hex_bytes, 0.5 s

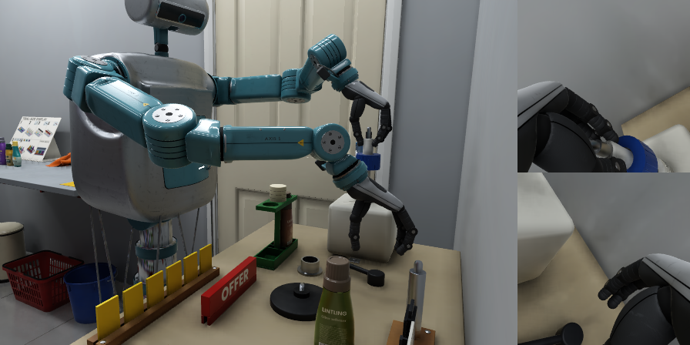R 230 255 655, 0 100 0, 100 0 -9, 65, tips 15 7 124, 21 87 126, 4 87 125. L 254 70 826, 0 100 0, -97 0 24, 15, tips 15 -29 124, 22 -59 125, 3 -58 125. Base. Camera 333, 0 17 98, 100 -1 0

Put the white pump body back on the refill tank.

806805A9E8058007557EF80283E8007FF7A38008017A080180580297A800800800FF38157F37FF800800800800800800800800800
